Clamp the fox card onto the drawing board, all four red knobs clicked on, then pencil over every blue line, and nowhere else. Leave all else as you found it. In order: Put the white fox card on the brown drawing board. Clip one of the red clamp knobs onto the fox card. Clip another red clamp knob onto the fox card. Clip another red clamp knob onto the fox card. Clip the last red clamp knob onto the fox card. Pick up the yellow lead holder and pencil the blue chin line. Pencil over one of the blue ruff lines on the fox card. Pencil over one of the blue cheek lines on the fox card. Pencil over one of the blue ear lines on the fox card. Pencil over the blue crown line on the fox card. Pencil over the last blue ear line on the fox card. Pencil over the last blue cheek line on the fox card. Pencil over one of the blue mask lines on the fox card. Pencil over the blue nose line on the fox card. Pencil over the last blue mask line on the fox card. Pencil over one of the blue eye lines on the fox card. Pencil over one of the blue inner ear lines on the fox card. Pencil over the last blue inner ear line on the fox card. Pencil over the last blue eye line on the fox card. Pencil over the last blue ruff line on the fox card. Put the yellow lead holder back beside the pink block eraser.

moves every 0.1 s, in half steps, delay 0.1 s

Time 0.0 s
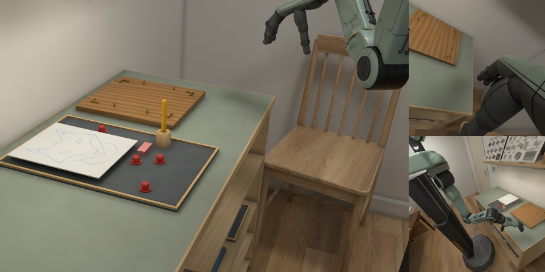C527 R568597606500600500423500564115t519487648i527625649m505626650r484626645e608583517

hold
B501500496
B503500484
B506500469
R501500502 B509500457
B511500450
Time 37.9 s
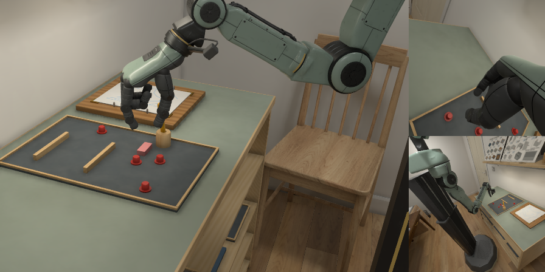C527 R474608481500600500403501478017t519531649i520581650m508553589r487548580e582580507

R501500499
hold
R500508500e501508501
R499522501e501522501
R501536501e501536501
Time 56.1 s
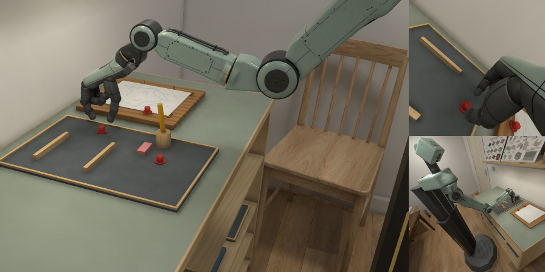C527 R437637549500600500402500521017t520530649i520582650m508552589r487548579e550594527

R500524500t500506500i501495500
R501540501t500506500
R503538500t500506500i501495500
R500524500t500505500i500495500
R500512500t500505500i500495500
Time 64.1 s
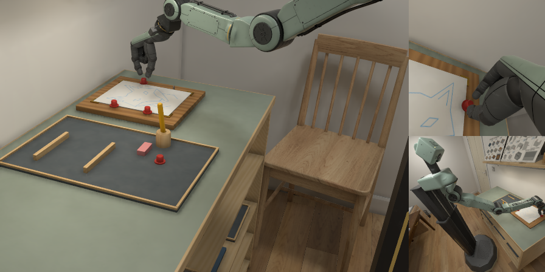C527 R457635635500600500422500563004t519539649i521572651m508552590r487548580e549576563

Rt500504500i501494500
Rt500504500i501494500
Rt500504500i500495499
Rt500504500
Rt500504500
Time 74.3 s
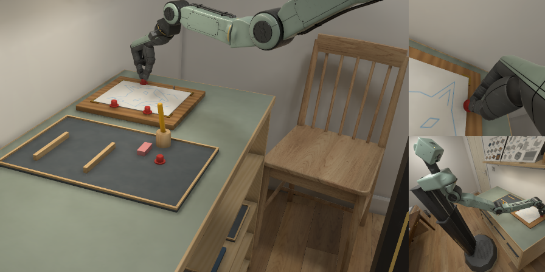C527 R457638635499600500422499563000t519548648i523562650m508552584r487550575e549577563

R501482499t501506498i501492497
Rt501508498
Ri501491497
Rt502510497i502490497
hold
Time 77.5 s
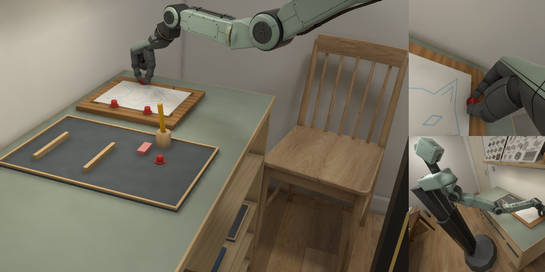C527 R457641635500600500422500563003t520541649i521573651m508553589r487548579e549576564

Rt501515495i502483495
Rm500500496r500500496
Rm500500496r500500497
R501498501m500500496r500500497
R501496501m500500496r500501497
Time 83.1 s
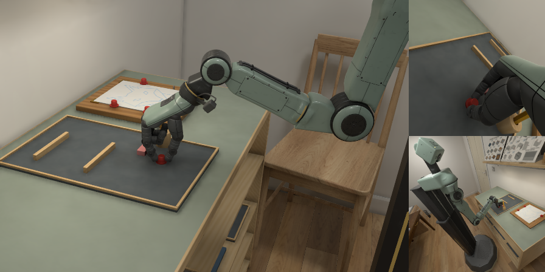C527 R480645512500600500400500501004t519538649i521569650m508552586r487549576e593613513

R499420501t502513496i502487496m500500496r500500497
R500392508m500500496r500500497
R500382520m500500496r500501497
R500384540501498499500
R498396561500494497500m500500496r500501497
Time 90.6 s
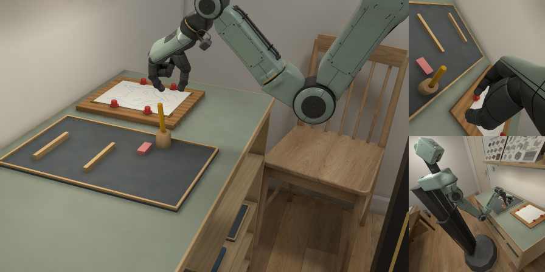C527 R484615548514595526402510514018t519530648i520582650m508552589r487548579e573607519

R511554455506508497500
R511562486
R508550503
R506530506500500500500
hold
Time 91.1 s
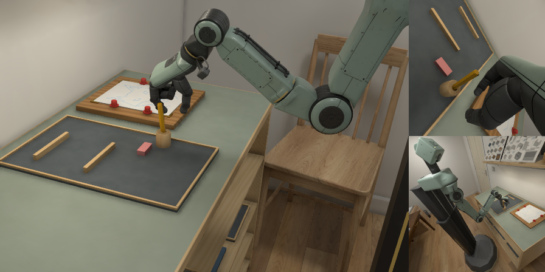C527 R486628543516594529402511518018t519530648i520582650m508552589r487548579e582610515

hold
hold
Rt500512500i506514500
Rt501523498i506515501
Ri506515500
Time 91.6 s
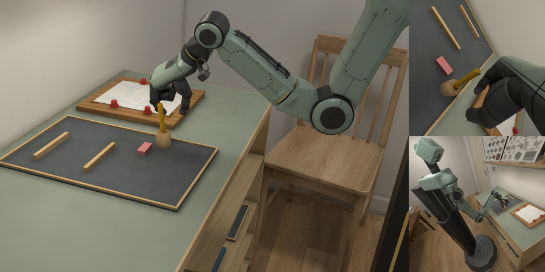C527 R486628543516594529402511518013t520541648i525593650m508552589r487548579e582610515

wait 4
Rt500501500
hold
hold
R497510486500498500500
R497522472499496499500
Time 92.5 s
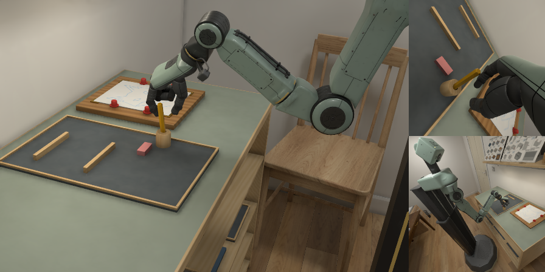C527 R486628542516594529402511518003t521554647i527600650m508552589r487548579e582610515

R499524470499496499500
R499520473500496500500
R501516479
R504514484
R503508492
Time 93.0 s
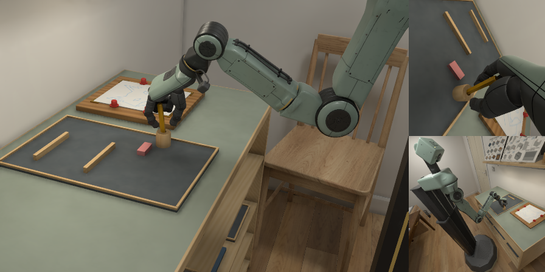C527 R486633535516594529402512515003t521554647i527600650m508552589r487548579e585611513

hold
hold
Rt507527484i500488500
hold
hold
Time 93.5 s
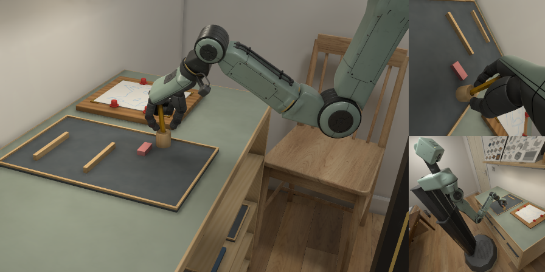C527 R486634534516594529402512515000t524567640i527596650m508553589r487548579e585611513

Rt504518485i499485499
Rt506525476i499483499
Rt506525476
Ri499482498
Rt505523479
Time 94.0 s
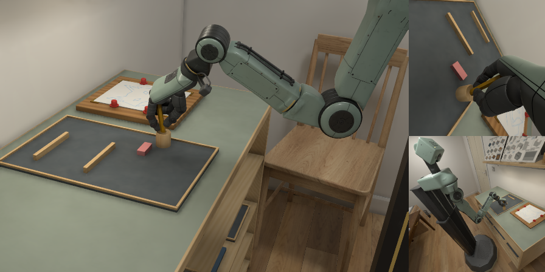C527 R486634534515595528402511515000t526572635i528598651m508553590r487548579e586611513

Rt504522480i499480498
hold
hold
R494472494
R489444491
R483430497500502500500
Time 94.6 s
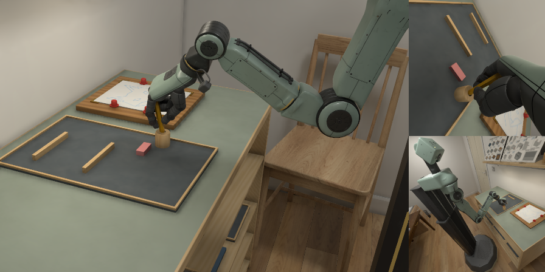C527 R485628533515595529402511515000t526574634i527598651m508553590r487548579e582610513

R480436508499506501500
R473456544497514506500
R466482582496522510500
R463496599494524511500
R462498600493526513500
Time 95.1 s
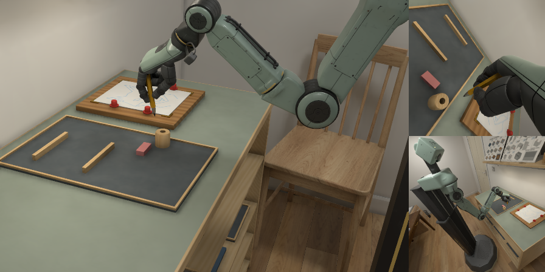C527 R477618548513596523404506529000t526574634i527598651m508553590r487548579e571606518

R463500599494526514500
R464502598496526516500
R464506595494524514500
R466512588496520513500
R472524571499514510500
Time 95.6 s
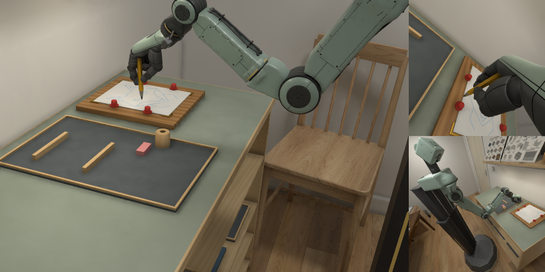C527 R467620574506599515413498550000t526574634i527598651m508553590r487548579e564602528

R477534554500508506500
R483540540
R486536528
R491522514
R499508504
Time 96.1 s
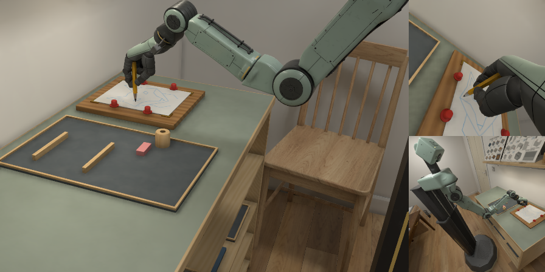C527 R462628584505599514415496553000t526574634i527598651m508553590r487548579e562600532

R501502499501502501500
hold
hold
R499506496
R499512493
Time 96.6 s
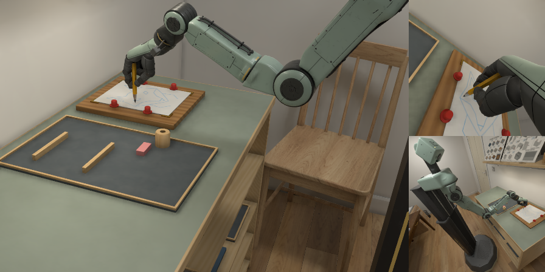C527 R462629584504599514416496554000t526574634i527598651m508553590r487548579e563601532

R500514494
R500510497
hold
R501502499
hold
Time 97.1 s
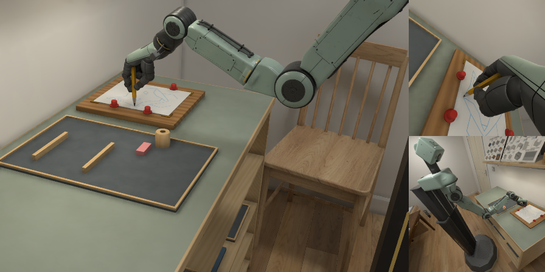C527 R462631583504599515416495554000t526574634i527598651m508553590r487548579e563601531

R500502500
R501502501
R508502506
R517504509
R531504514
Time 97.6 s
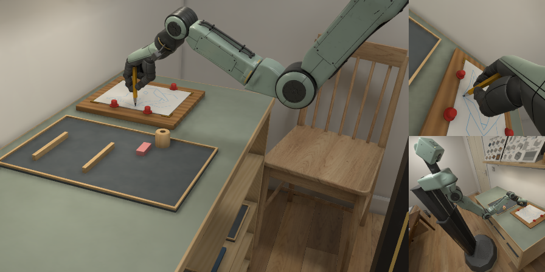C527 R464631584504599515416495553000t526574634i527598651m508553590r487548579e565602531

R541502518
R541502518
R537504517
R532502516
R531502517
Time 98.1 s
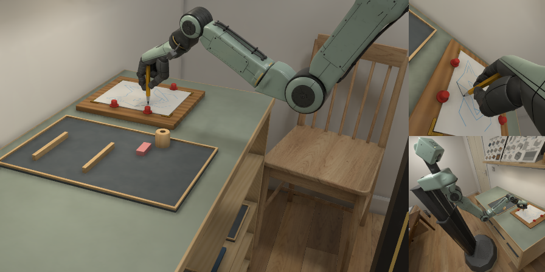C527 R474631588503599515416495553000t526574634i527598651m508553590r487548579e572605531

R531502520
R531502520
R532502518
R531502517
R530502518
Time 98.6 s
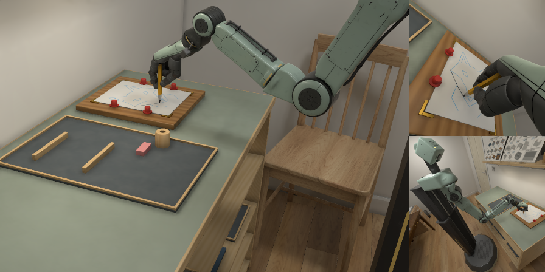C527 R482631593503599515416495553000t526574634i527598651m508553590r487548579e577607532

R524502518
R518502513
R513502510
R507502504
hold
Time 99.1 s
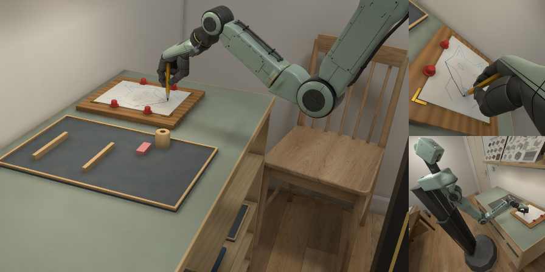C527 R487631596503599515416495554000t526574634i527598651m508553590r487548579e579608532

hold
hold
R497504506
R496504513
R493504521
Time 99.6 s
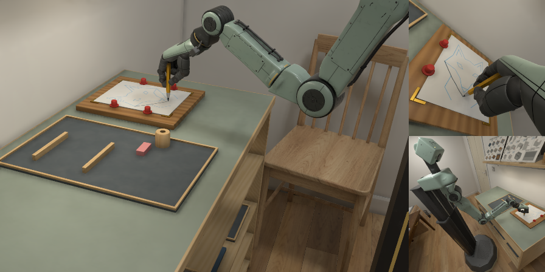C527 R487631598504599515416495554000t526574634i527598651m508553590r487548579e579607533

R490504530
R487504535
R483504537500500500500
R483504537
R484504538
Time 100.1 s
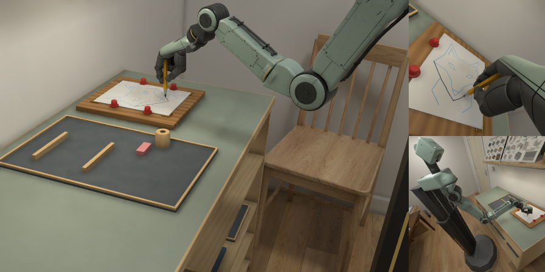C527 R483631606504599514416495553000t527574634i527598651m508553590r487548579e574604538

R486504534
R487502527
R493494516
R500488503
R513484490
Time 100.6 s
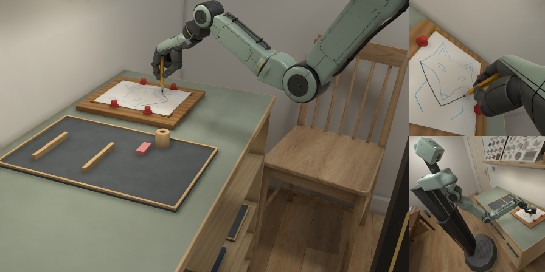C527 R481630612504599514416496553000t527574634i527598651m508553590r487548579e571602542

R527488479
R541494470
R550500465
R544504468
R533508476
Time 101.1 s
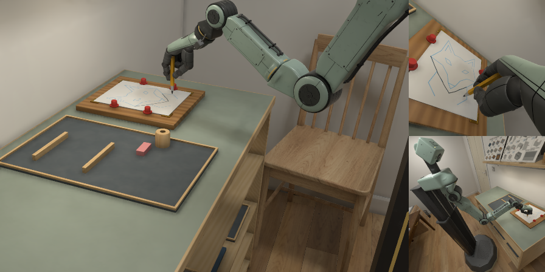C527 R492629604503599515416495553000t527574634i527598651m508553590r487548579e580607535

R517510489
R504508499
R501510499
R500508497
R497504506
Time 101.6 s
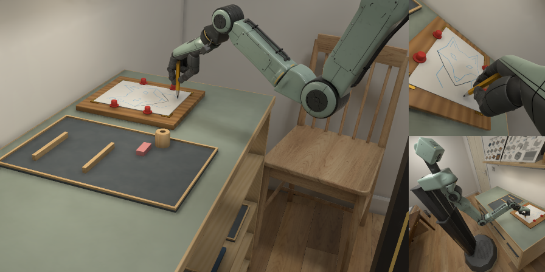C527 R494631602504599515416495553000t527574634i527598651m508553590r487548579e583608533

R493504518
R487504530
R484502532
R489502528
R491502523
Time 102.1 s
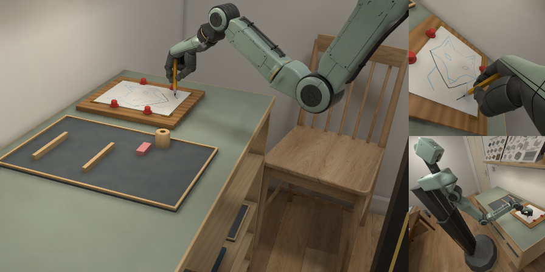C527 R491631609504599514416496553000t527574634i528598651m508553590r487548579e579606537

R486504514t504520482
R477504506
R467502504
R462502507
R465504507
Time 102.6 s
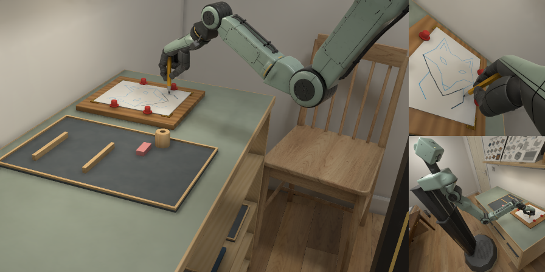C527 R484631611504599514416496554000t527574634i527598651m508553590r487548579e574603540

R473504504t503520482
R483502508
R489502517
R487504524
R483502528
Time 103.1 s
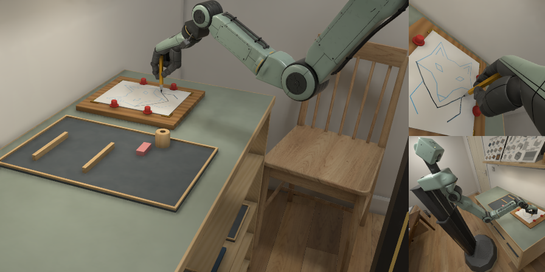C527 R479631615504599514416496553000t527574634i528598651m508553590r487548579e570601544

R483502531
R483504531
R486502525
R491502517
hold
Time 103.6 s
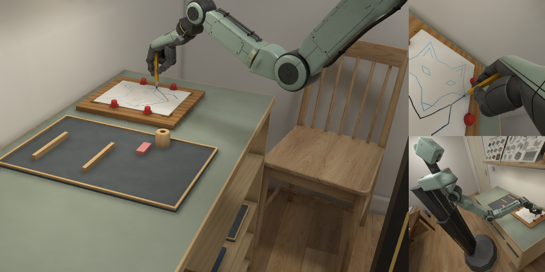C527 R475631622504599514416496553000t526574633i528598651m508553590r487548579e565597548

R500502503
hold
hold
R493504499
R482504499
R467504499
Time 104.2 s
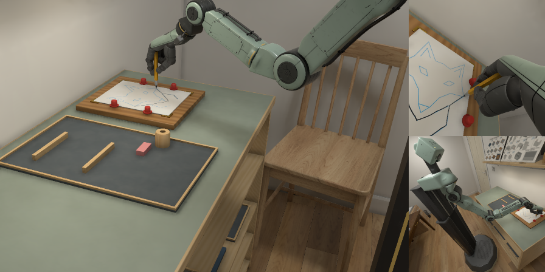C527 R474631622504599515416495553000t526574633i527598651m508553590r487548579e564596549

R459504499
R456504499
R460502497
R465502501
R467504507
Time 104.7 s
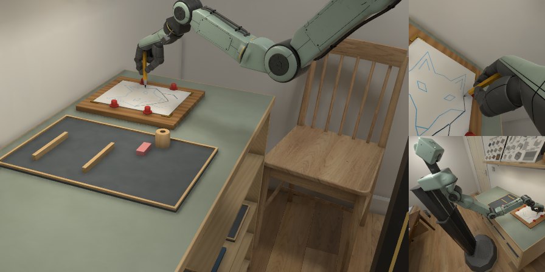C527 R464631622504599514416496554000t526574633i527598651m508553590r487548579e557591551

R466504508
R466502508
R465504510
R463504511
R465504510
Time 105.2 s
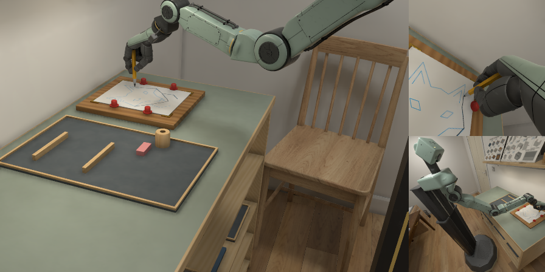C527 R455631624504599514416496554000t526574633i527598651m508553590r487548579e550583554

R466502508
R473504507
R482504504
R494502497
R504504490
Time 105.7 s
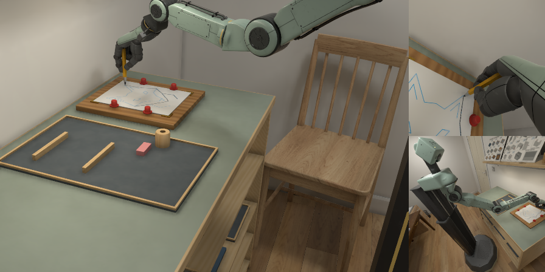C527 R448631626504599514416496554000t526574633i527598651m508553590r487548579e545578556

R513504479
R518502470
R521502468
R521502470
R521502470
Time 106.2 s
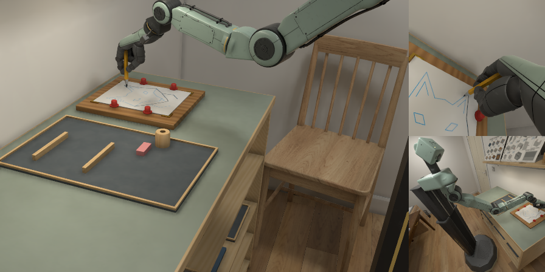C527 R452631619503599515416495553000t526575633i527599651m508553590r487548579e550586551

R520502469
R517502475
R513502479
R501502482
R492502480
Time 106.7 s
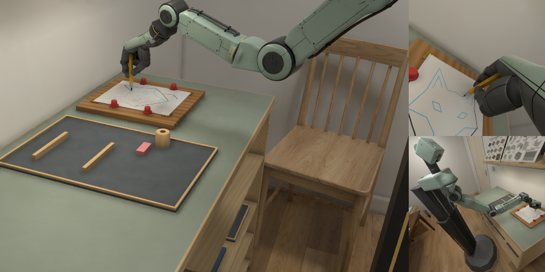C527 R456631613503599515416495553000t526575633i527599651m508553590r487548579e554591546

R486502477
R486502475
R490502470
R496502467
R499502470
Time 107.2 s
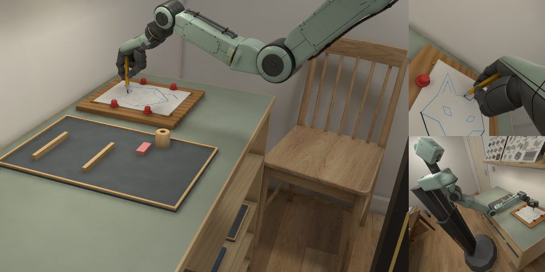C527 R453631606504599515416495554000t526575633i527599651m508553590r487548579e553591543

R499502479
R492502486
R482502490
R475502489
R469502486
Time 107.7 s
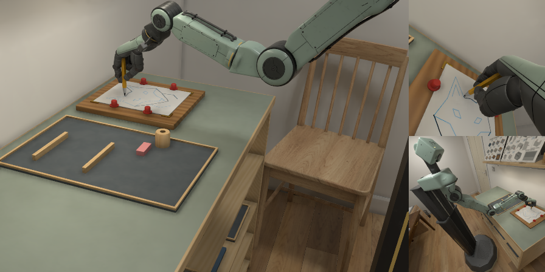C527 R451631601504599515416495554000t526575633i527599651m508553590r487548579e551590542

R465502484
R465502487
R465502487
R467502487
R476502490
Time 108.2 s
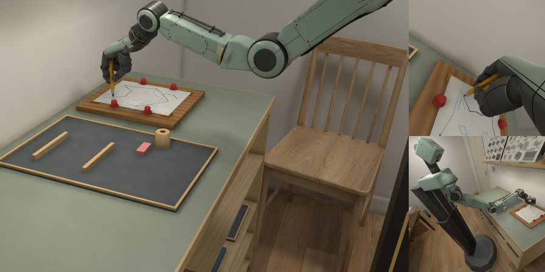C527 R441631598504599515416496554000t526575633i527599651m508553590r487548579e544585541

R483502494
R492502497
hold
hold
hold
